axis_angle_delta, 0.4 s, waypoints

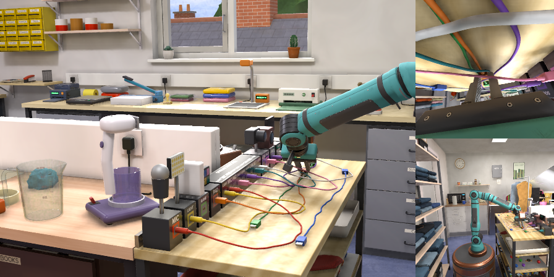R 632 -89 21, 26 -66 -71, 93 37 0, 18. Base. Camera -344 1385 471, 68 -70 -19, -72 -69 -3

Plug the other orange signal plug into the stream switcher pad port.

position: -0.6 -0.3 0.4; rotation: -0.31 0.01 -0.95 0.5; gripper: 0.0
base: 0.0 0.0 0.0
